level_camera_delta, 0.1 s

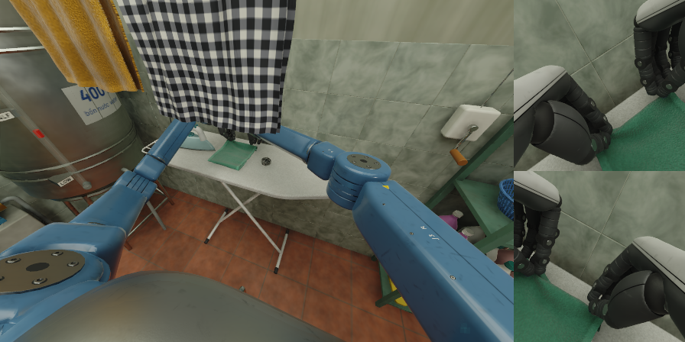R -27 525 861, -16 94 31, 23 -27 93, 0, tips 21 61 176, 30 75 178, 6 73 177, -17 74 173, -39 76 155. L -148 528 911, 29 95 10, -55 25 -80, 0, tips 20 -56 175, 30 -68 177, 6 -77 176, -18 -70 173, -39 -72 155. Camera 1459, 0 66 75, 100 0 0

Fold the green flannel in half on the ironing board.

R501499501500500500500t500501500i500497499m500501501r500500500l500500500 L502497499500500500501t503492497i499507497m500500500r500500500l500500500
